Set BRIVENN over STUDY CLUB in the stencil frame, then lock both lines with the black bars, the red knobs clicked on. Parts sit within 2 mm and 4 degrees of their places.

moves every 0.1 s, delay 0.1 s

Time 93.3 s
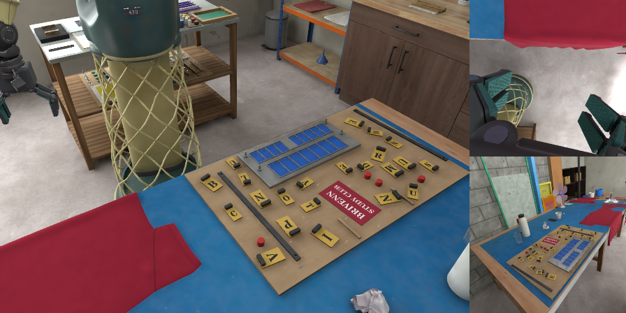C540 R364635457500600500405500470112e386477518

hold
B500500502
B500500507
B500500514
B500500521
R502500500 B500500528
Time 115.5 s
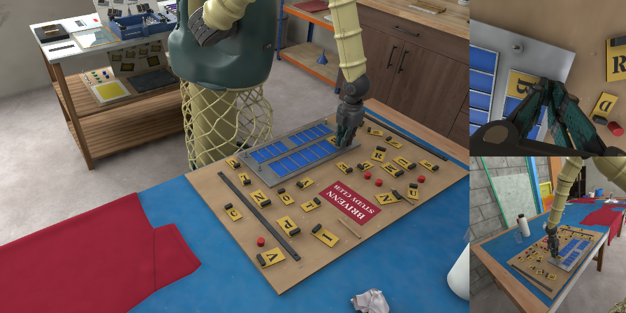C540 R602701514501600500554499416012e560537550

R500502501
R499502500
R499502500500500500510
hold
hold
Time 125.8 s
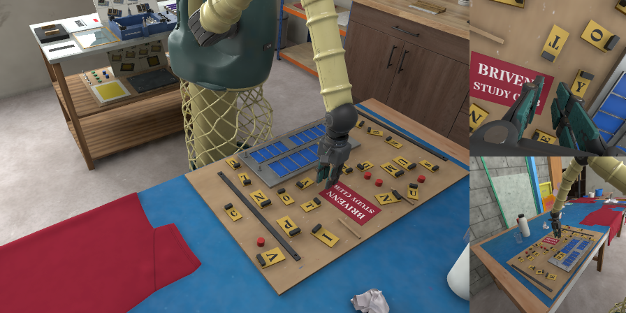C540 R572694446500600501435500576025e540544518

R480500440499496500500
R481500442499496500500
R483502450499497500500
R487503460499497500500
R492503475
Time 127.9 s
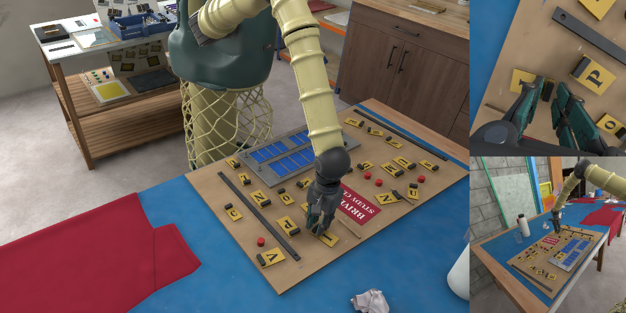C540 R562702417500600500430500571025e531562498

hold
R499501501
R499499501500500500476
R500499501
hold
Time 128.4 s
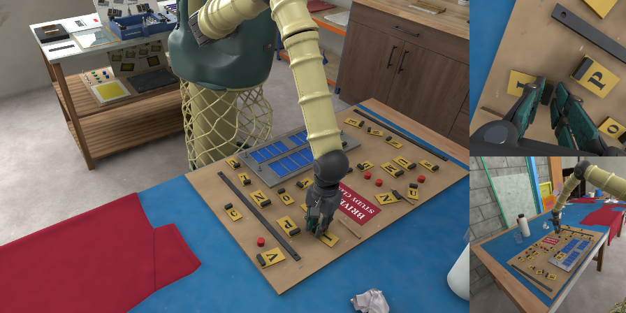C540 R562703417500600500430500571012e531562497

R500500500
R501500500
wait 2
R500500501
hold
R500499501
R500495501
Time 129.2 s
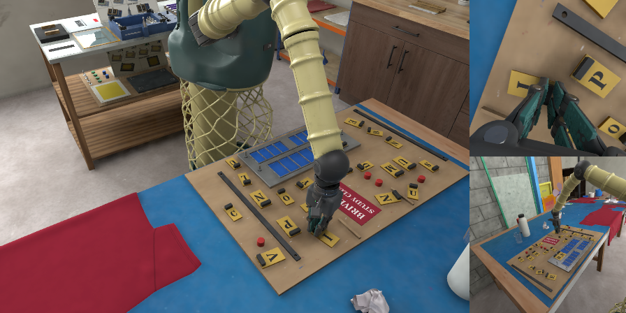C540 R562703417500600500430500571012e531562497

R500491501
R501484503500497500500
R502480508500492500500
R505479517501484500500
R507482526501476500500
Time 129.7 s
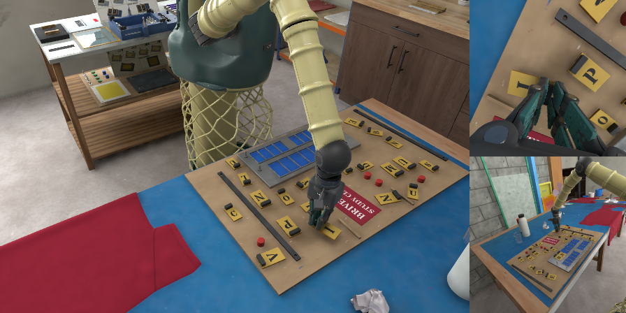C540 R563696421500600500421500561012e528555501

R508488532501468500500
R509494537502463500500
R509498538502462501500
R509499538502462501500
R510499539502461501500
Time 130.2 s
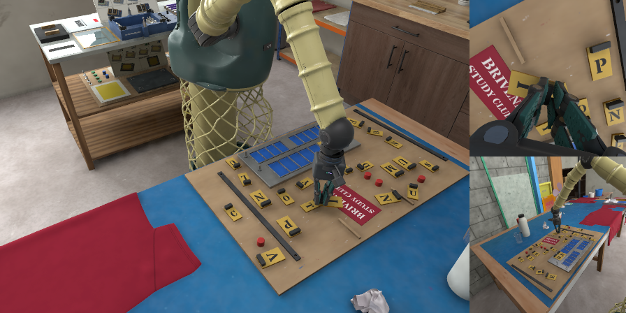C540 R568692443498600502401498489012e521546505

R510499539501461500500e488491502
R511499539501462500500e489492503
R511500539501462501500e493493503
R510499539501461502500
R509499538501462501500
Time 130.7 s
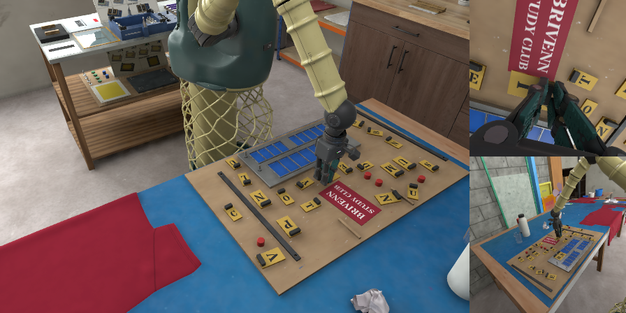C540 R573692462495600500430497429012e517540507

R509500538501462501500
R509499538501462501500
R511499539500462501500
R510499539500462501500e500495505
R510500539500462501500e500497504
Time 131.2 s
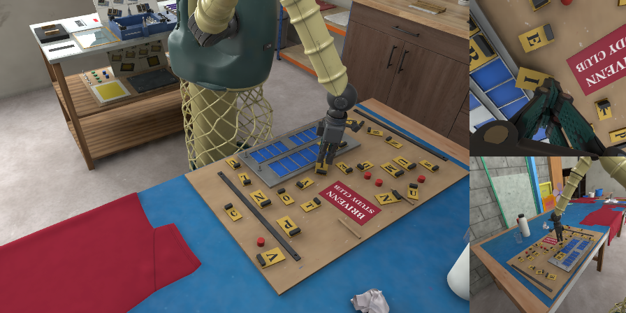C540 R578692484493600496496496400000e518537511

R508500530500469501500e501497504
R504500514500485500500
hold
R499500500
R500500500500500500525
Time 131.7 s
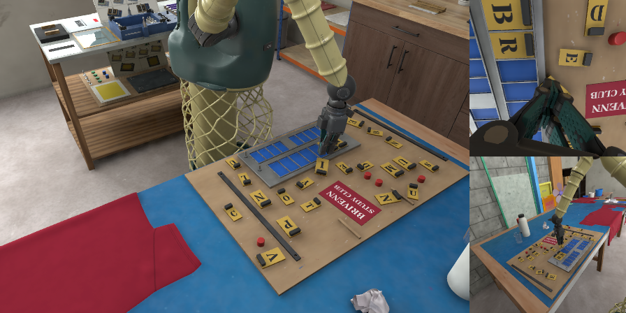C540 R580692491495600494524496403000e518536512

R499500497500503500500
R498500491501509499500
R494503480502519497500
R491506470503529496500
R492507472503527496500
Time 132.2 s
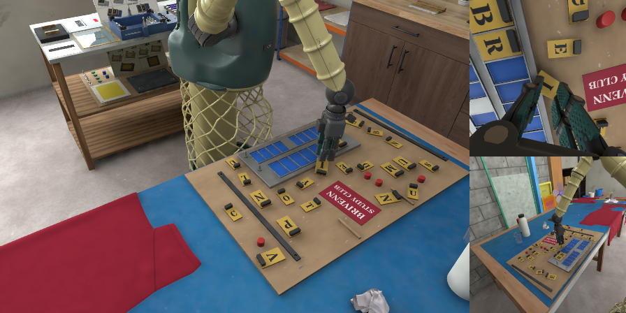C540 R578694483497600498497498400025e514538508

R495507481502518497500
R497504491500510498500
hold
hold
R500500501
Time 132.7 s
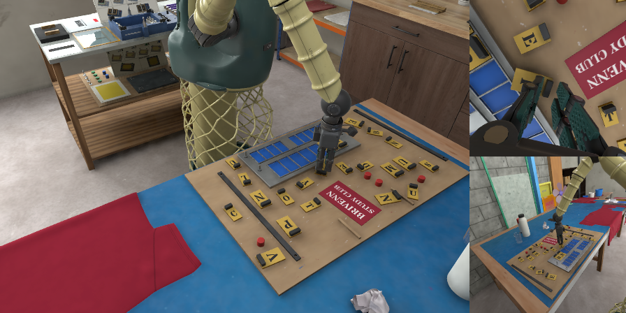C540 R577695478500600500479500402025e513540506

hold
R500500500
hold
R500500500
hold
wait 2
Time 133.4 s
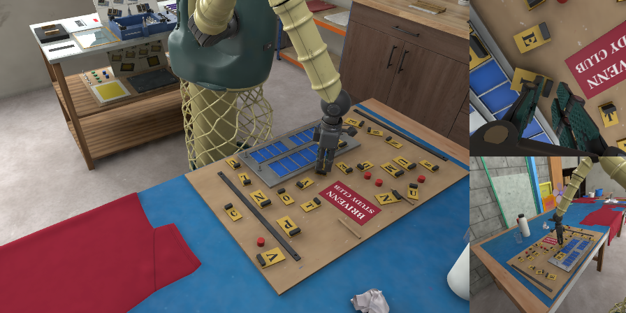C540 R577696478500600500479500402025e513540506

R500505499500504500500
R499511499500508500500
R499515499500507500500
R499515499500504500500
R499512500
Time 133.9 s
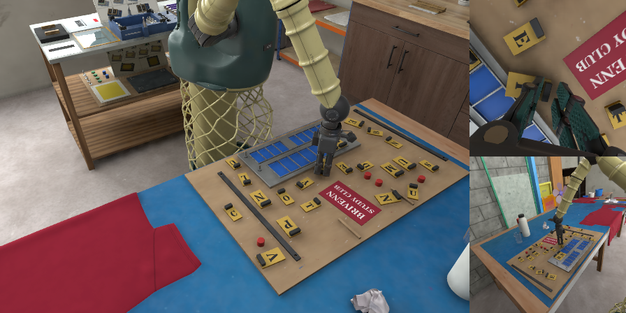C540 R576702477500600500470500405025e517543505

R500507501
R500506501500500500475
hold
hold
hold
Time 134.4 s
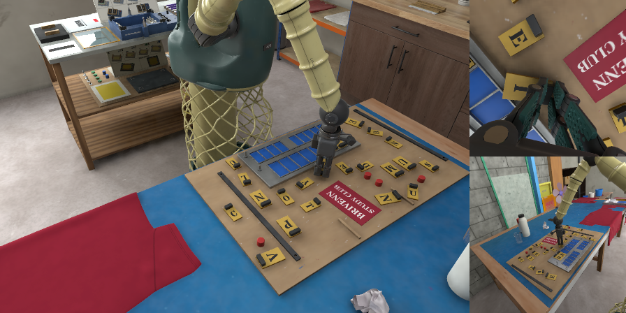C540 R576703477500600500469500405013e518544504

hold
hold
R500500501
R500496501
R500488503500498501500
R501482506500494501500e490491504
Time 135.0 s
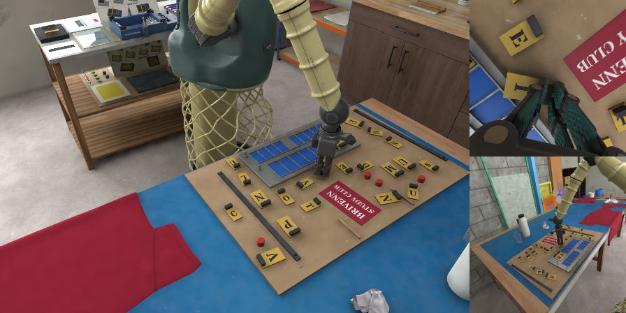C540 R576701477500600500470500404012e517543505

R503481512499487501500e490489505
R506483519499480502500
R508487526499473503500
R509492531498467503500
R510496532498466502500
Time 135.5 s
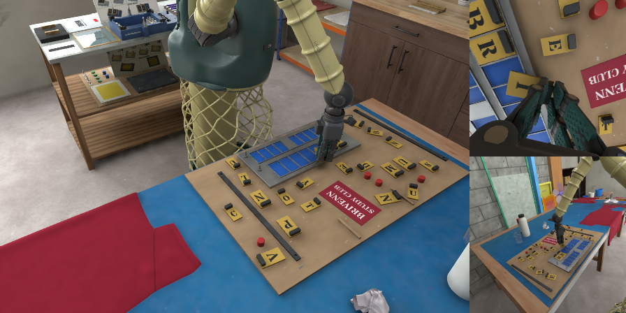C540 R580693489496600496514497401012e516537510

R509498531498468502500
R507499525499475502500
R505500517499482501500
R502502509500489500500e502501500
R501503504500496500500e500503498
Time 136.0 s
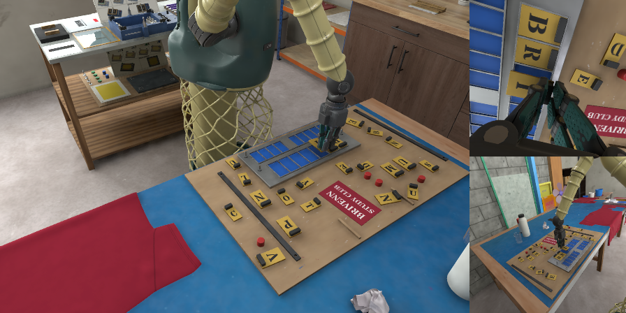C540 R583693500496600492554495416012e520535514

R500503502500499500500
R500502501
hold
R500500500
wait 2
R501507500499500500500
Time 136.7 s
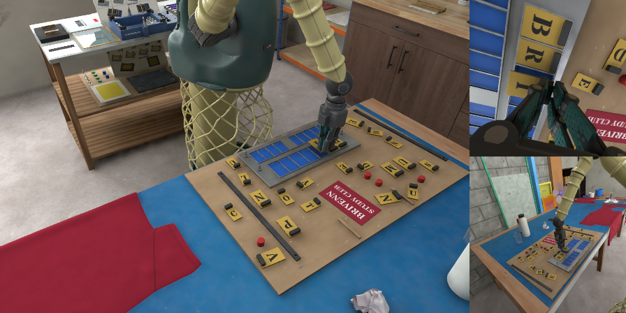C540 R583694501496600492554495416012e520536514

R502514500
R502514501
R501509501
R500504500499500500500
R500505500
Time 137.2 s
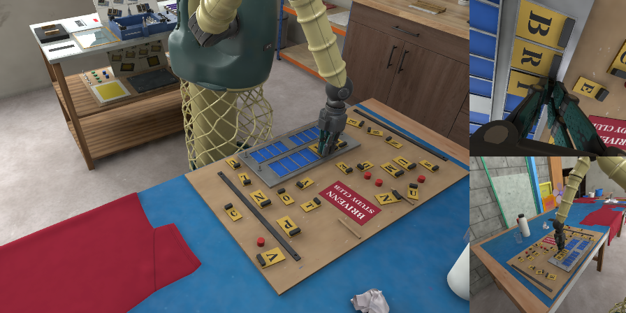C540 R583699501496600491555494416012e526538514

R500505503
R500506504
R500507503503500499500
R500507502506500498500
R499509501507500498500
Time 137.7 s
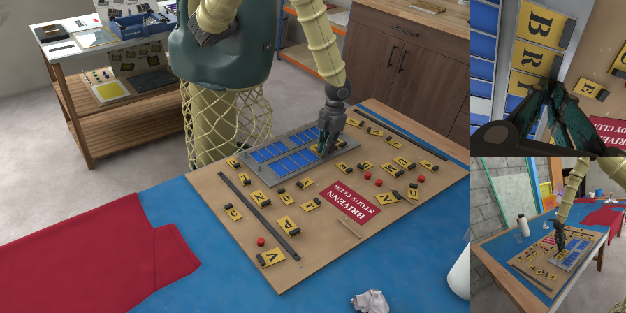C540 R583699501497600492554495416012e523539512

R499510500506500498500
hold
R500509501502500499500
hold
hold
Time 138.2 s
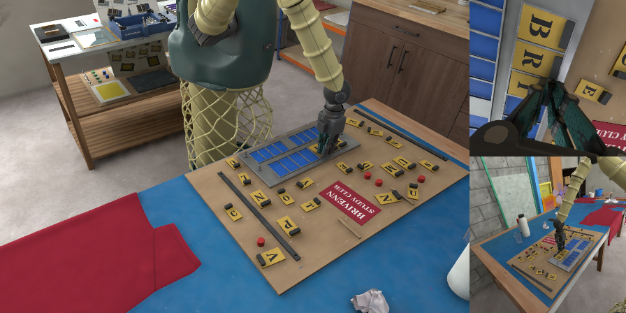C540 R583700501500600498554498416012e518542507

R500505500500500501500
R500501500499500502500
R500496500497500503500
R500491499494500503500
R500488500495500502500
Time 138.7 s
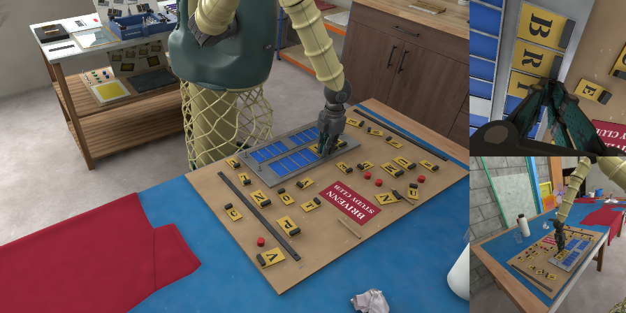C540 R584699501498600495554497416012e522539512

R500490501497499502500
R500495499
hold
hold
hold
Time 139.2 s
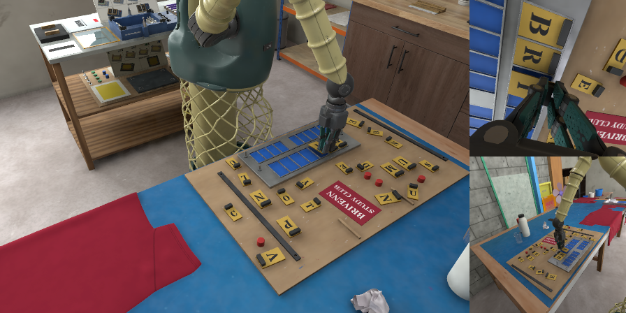C540 R583696500496599491555495417012e523536515

R499503502500501500500
R499506503500502500500
R500507502
R500506501
R499505500e501503496
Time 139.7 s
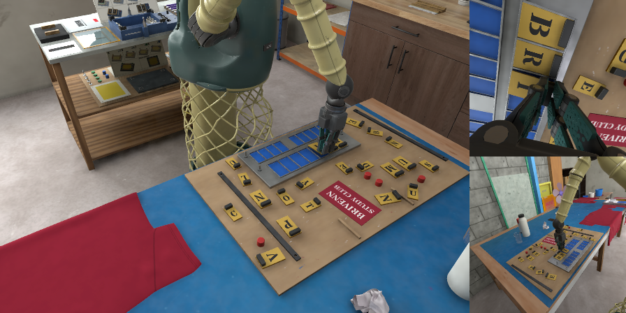C540 R583698501495599491553495416012e526538515

R500503500
R501501503
R501501505500500499500
R500502504503500498500
R499503502506500497500
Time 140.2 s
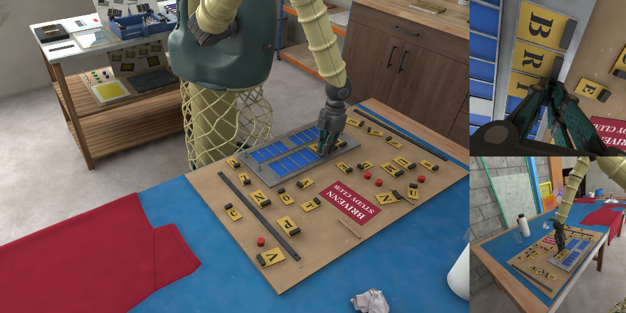C540 R583699502496600491554494416012e525538513

R498504501507501497500
R499504501506501498500
R499503501
R499501502501500499500
hold
